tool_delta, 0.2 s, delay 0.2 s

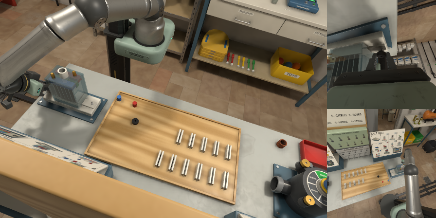R -374 693 569, 33 74 59, -88 0 48, 27. Base. Camera 757, 10 81 58, 99 -13 0

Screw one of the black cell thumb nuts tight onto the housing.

R506500506500500500473 B500500500
